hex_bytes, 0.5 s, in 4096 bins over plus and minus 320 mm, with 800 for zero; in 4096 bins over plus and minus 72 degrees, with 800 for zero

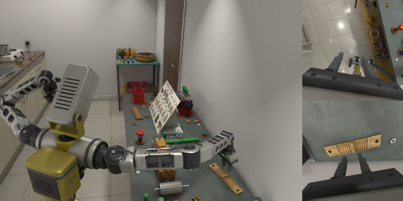R 425 822 905, 22 97 10, -41 0 91, 34. L -507 579 1100, 10 96 28, 94 0 -35, 57. Base. Camera 911, 1 43 90, 100 -2 0

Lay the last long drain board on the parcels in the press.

80B7FB8408007FB808B1D8008008008008008007C2800800800
